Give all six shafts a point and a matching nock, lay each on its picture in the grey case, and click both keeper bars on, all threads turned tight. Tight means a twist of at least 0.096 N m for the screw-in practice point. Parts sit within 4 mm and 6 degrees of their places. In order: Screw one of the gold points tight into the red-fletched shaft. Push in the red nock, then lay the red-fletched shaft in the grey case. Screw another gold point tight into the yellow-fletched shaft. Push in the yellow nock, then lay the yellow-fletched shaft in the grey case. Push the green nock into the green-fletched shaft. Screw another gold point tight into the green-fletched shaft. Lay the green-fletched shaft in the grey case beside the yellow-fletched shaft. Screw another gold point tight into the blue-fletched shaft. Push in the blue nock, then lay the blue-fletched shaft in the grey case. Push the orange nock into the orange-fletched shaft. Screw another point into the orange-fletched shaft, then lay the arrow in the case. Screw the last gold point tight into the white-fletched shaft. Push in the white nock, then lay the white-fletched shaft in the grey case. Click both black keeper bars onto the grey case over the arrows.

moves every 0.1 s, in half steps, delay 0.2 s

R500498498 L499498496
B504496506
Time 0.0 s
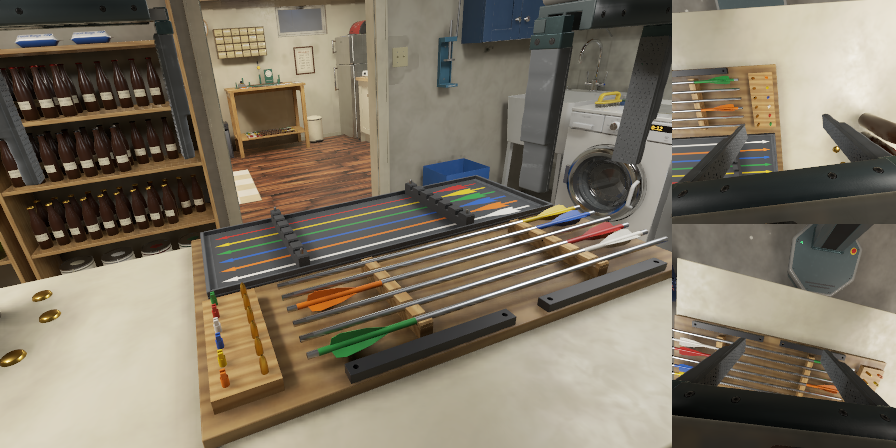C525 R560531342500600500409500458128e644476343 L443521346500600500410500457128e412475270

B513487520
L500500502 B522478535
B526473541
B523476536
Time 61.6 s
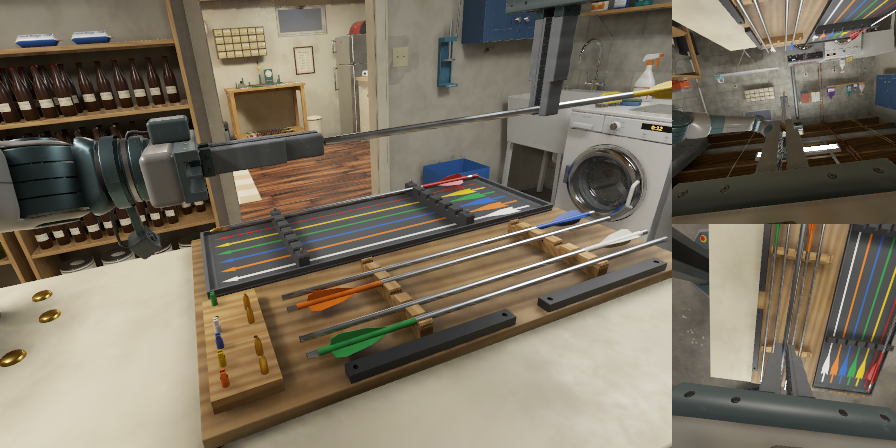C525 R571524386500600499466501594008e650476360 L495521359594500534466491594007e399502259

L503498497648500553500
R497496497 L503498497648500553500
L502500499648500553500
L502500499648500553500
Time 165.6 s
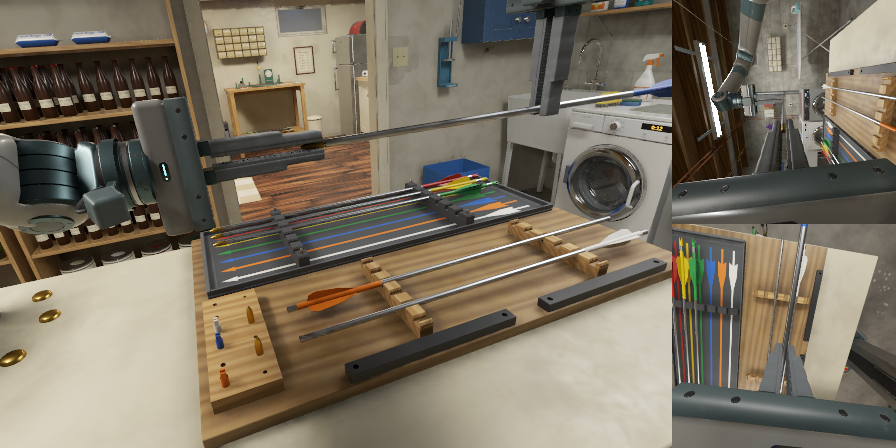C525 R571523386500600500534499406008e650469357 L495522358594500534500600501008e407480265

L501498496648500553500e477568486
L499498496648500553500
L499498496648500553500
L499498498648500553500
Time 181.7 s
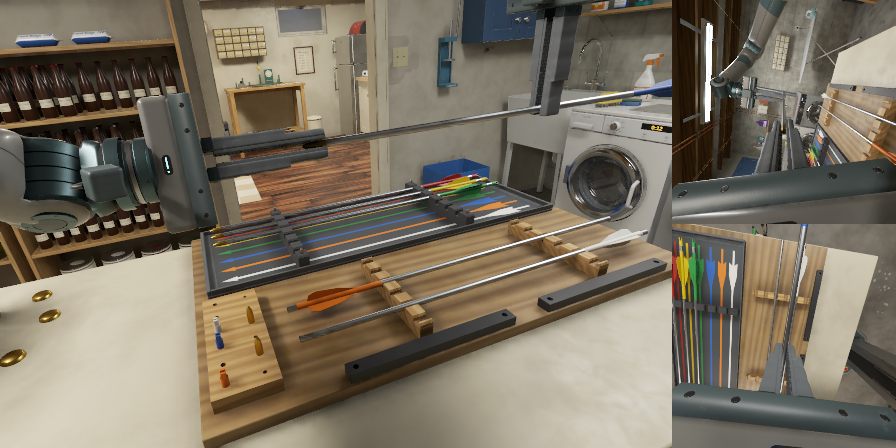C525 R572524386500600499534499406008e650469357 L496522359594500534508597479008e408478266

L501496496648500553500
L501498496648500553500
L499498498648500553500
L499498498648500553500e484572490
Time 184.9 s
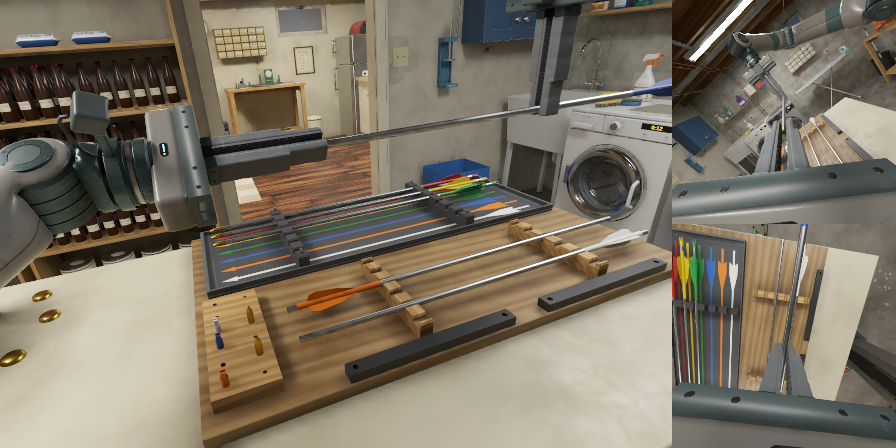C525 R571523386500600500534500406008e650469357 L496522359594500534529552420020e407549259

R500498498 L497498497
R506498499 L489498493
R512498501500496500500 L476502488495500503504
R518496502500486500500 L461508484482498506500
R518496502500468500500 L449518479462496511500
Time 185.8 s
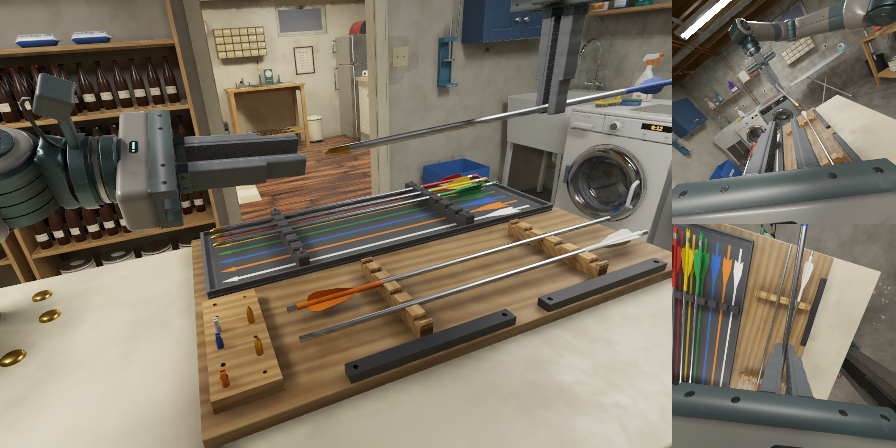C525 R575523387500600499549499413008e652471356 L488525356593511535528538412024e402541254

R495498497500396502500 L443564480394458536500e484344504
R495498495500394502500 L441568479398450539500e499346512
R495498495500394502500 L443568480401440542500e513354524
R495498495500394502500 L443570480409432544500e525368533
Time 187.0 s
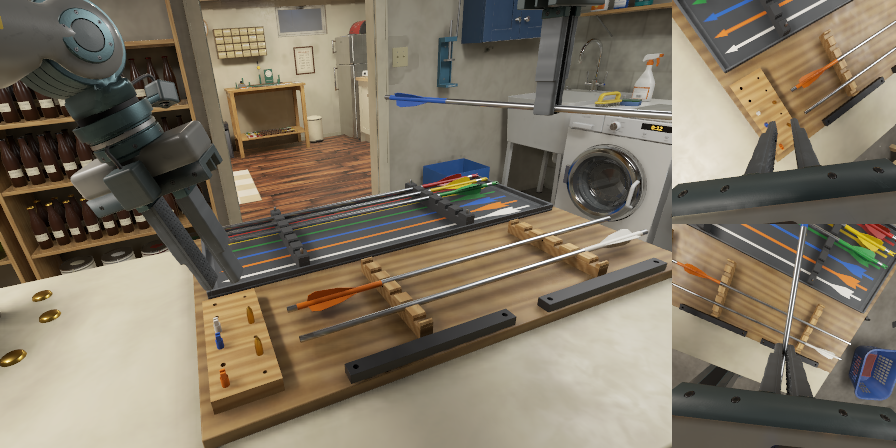C525 R573524387500600499576500566008e651476359 L462560348524597510597476500024e409478266

R493498494500394500500e490504508 L485576492491474518500
R491496494500398500500e492502506 L494568492
R493496494500406500500 L498554493
R495496495500420500500 L501538496
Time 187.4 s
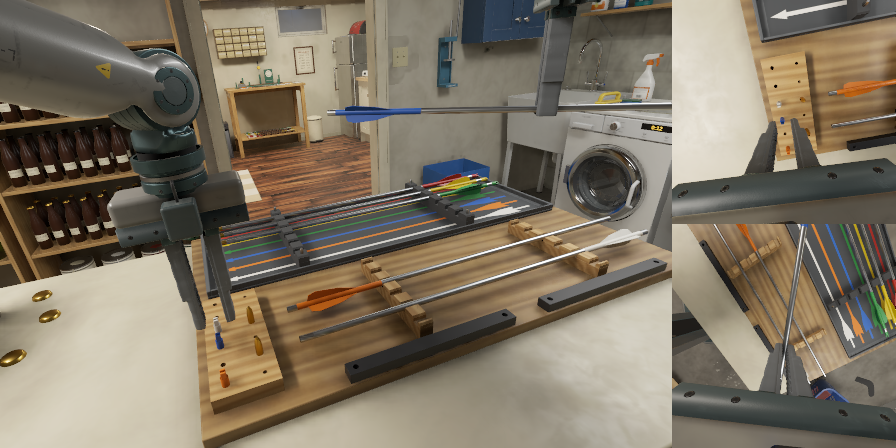C525 R572524387500600499524501597008e650478360 L458573347501600500595499532024e418474277

R497498495500438500500 L500524498500500500500
R499498496500460500500
hold
R499496496500492500500
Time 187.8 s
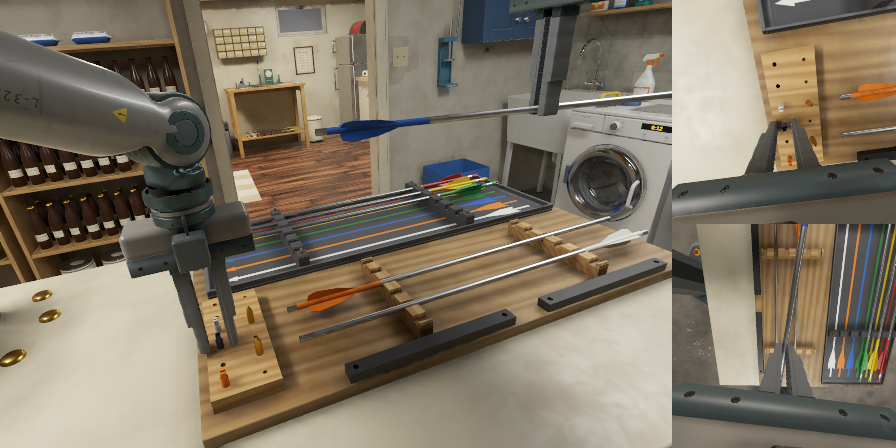C525 R571523387500600499475501597008e649479361 L458581346500600500594500534024e418478279

R499496496
hold
hold
L500500498500500500476
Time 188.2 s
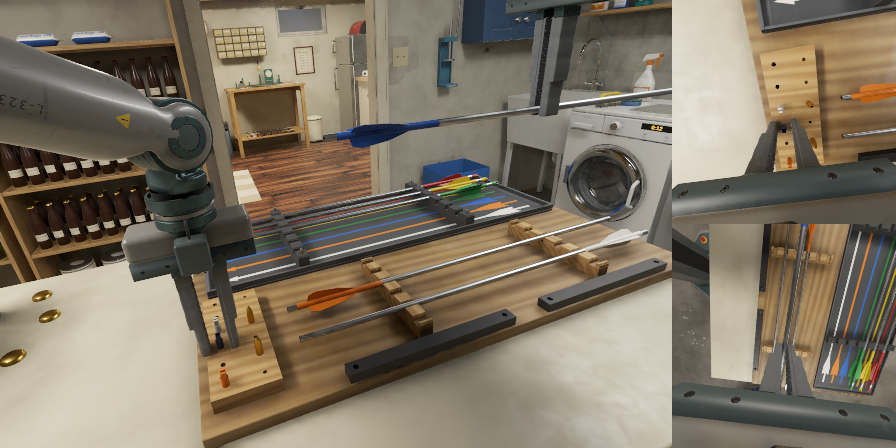C525 R571524386500600499466501594008e649479361 L458582346500600499594500534024e418479279

hold
hold
R499498496502498500500
L499498496
L499492496
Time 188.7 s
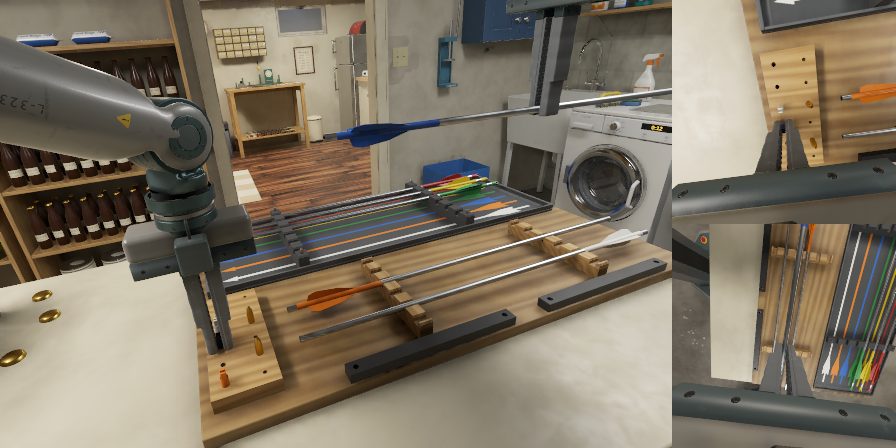C525 R571524386500600499466501594008e649479362 L458582346500600499594500534007e418479279

L501484496
L502464499503500497500
L506446499504500491500
L514428501510498478500
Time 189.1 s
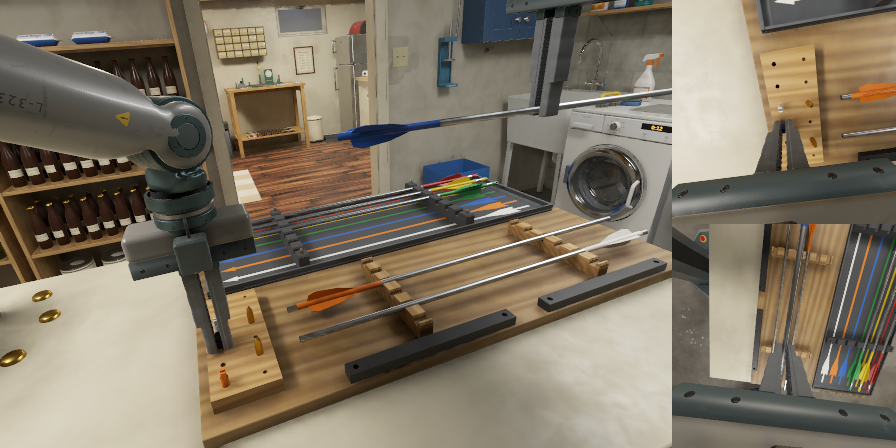C525 R571524386500600500466500594008e649479361 L458581346500600499594500534007e418478279

L524416504514498460500
R499496498 L537408507521500439500
L545404511527500424500
L548400514531500415500
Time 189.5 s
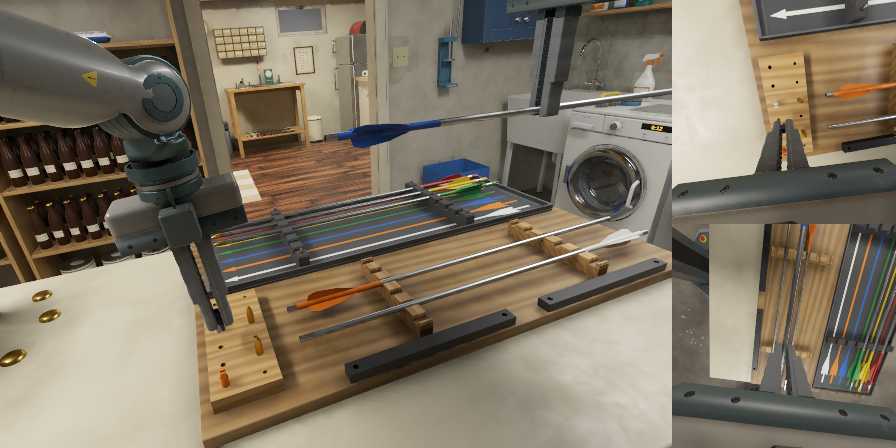C525 R572524386500600500466500594008e650479361 L460571347511599504593489534007e414476273

L548396514534498412500
L549392512535498410500e439620423
L547388511535500408500e454626437
R501498496 L543386510533500407500e466636453
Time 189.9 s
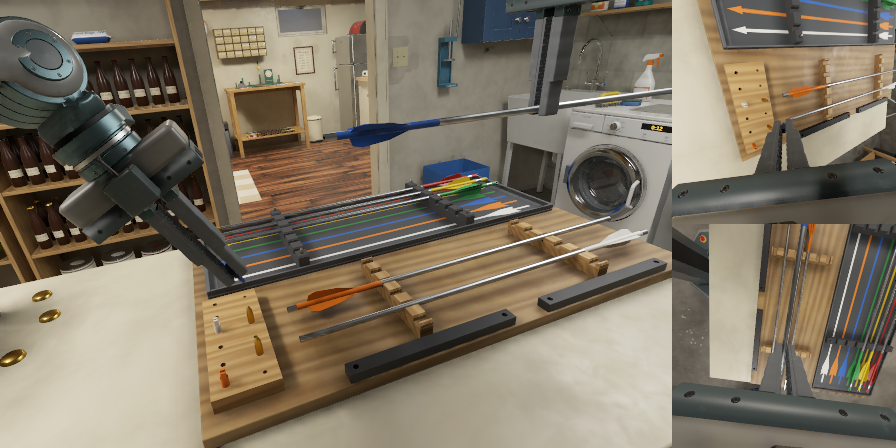C525 R571523386500600500466500594008e649479361 L468555349552584519578445529007e401489258

L540386512533500409500e482646465
L538390511531500415500
L538400511529498423500
L540424512523498440500
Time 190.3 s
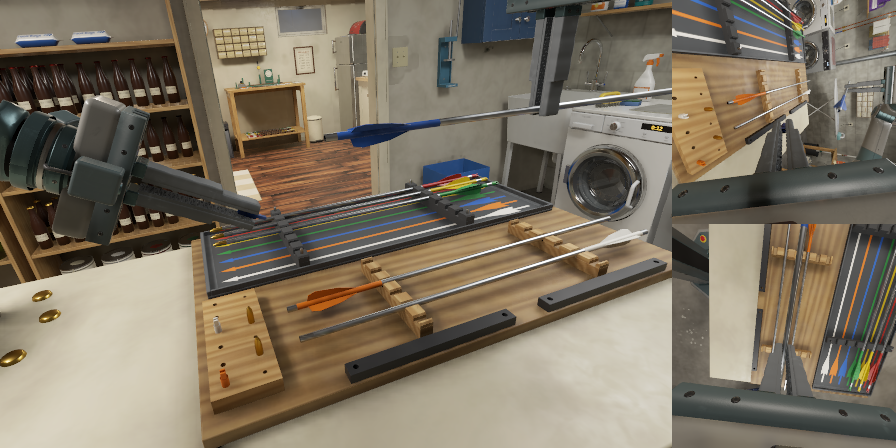C525 R571524386500600500466500594008e650479361 L476537351585543531541410515007e394509249

L546448513515498456500
L542470512508500475500
L537486509
L521494505
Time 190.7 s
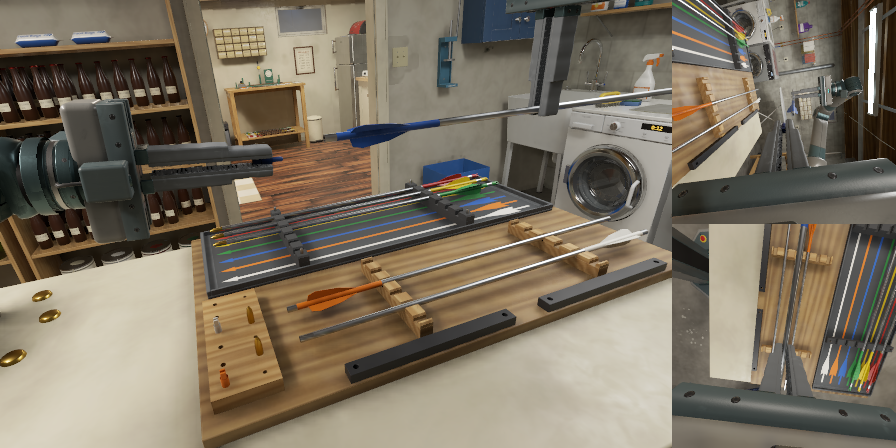C525 R571524386500600500466500594008e650479361 L482523354594506535506400502007e396527249

L511498498500500498500
L505498497
L501498496
hold
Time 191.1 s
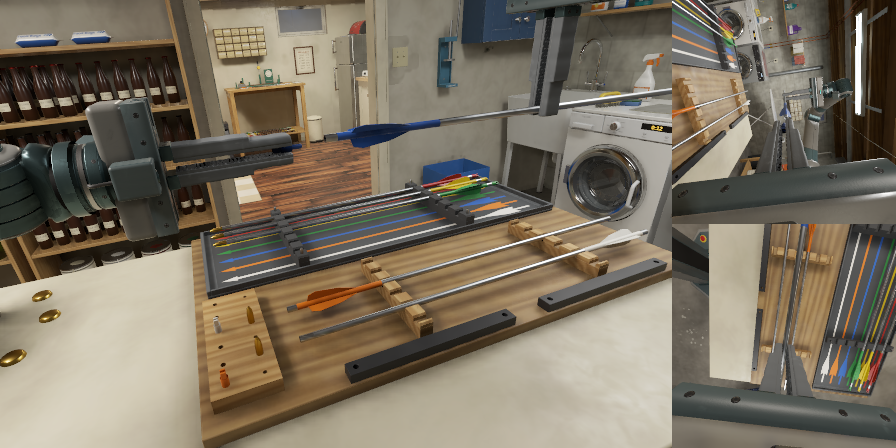C525 R571524386500600500466500594008e649479361 L487521355594501535500400500007e397530251

hold
L504496499
L510494500
L519492505
L525492506
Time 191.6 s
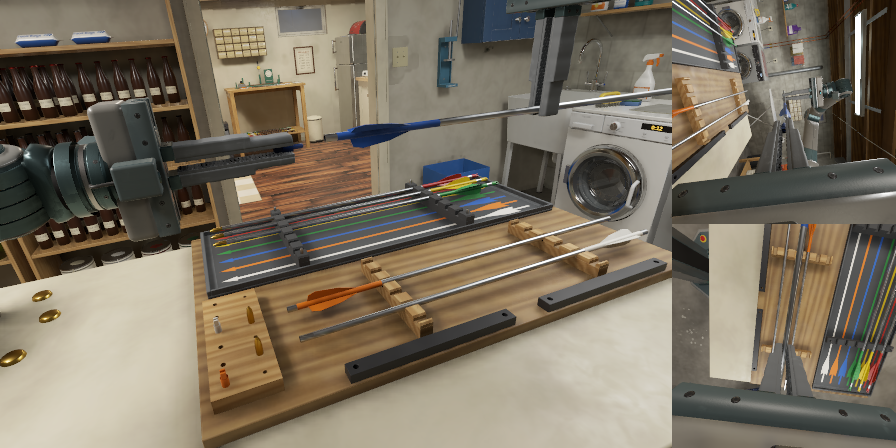C525 R571524386500600500466500594008e650479361 L487521355594500535500400500007e397530251

L529494507
L527496507
L525498506
L523498506
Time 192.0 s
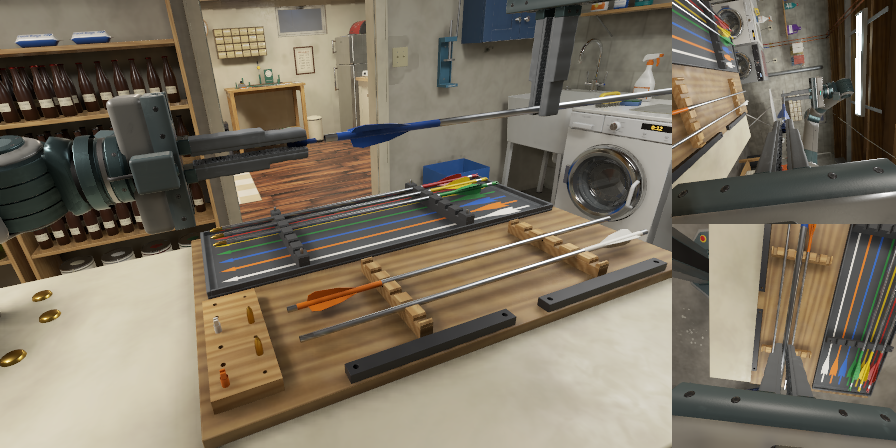C525 R571524386500600500466500594008e650479361 L491520357594500534500400500007e398530254

L523498506
L523498506
L523498506
L522498503
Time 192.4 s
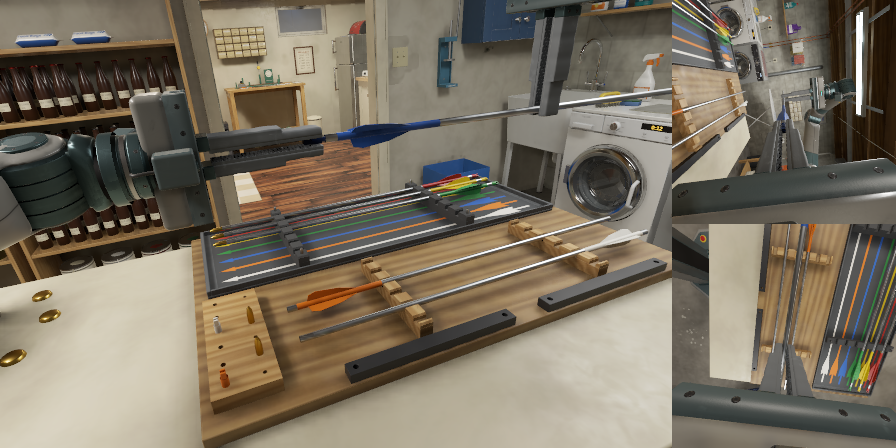C525 R571524386500600500466500594008e649479361 L495520359594500534500400500007e400530257

R497498495500500500500 L522498501
hold
R491496494 L509498496
L499498494
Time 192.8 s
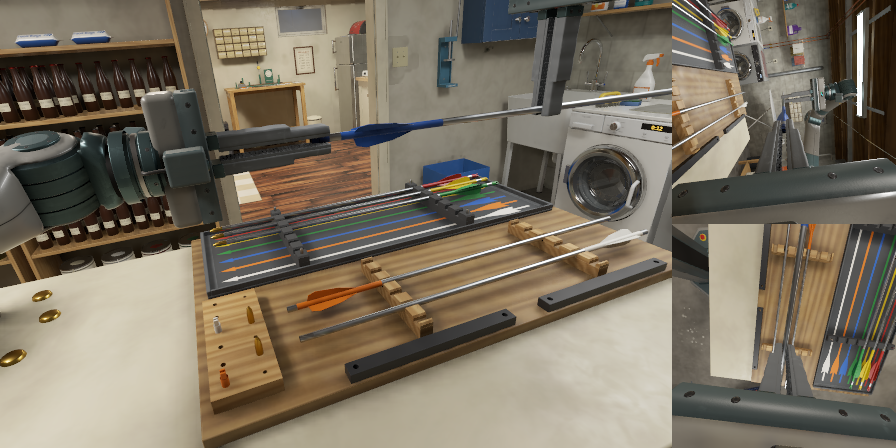C525 R573524387501600500466501594008e650479361 L497520360594500535500400500007e400530258

L492498490
L490498491
L492498492
hold
